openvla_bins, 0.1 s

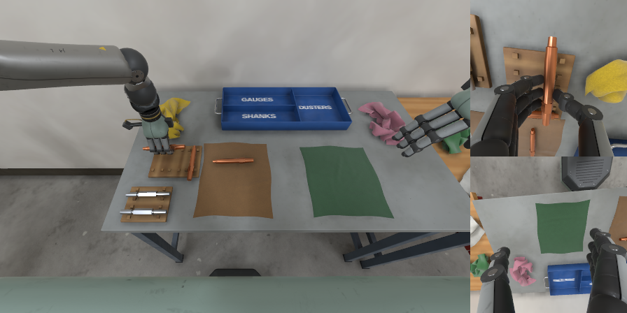R 444 -30 437, 0 58 81, -100 0 0, 126, tips 0 -75 145, 23 74 147, 0 74 147, -23 74 147. L -249 -37 718, 0 59 81, -4 -81 59, 12, tips 0 14 143, 23 -15 146, 0 -15 146, -23 -17 146. Base. Head 0 54. Camera 627, 0 -58 -81

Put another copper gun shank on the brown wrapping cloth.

128 128 128 128 128 128 255 128 128 128 128 128 128 128 128 128 128 128 128 131 128 128 128 128 128 0 128 128 128 128 128 128 128 128 128 128 128 128 128 128 128 128 128
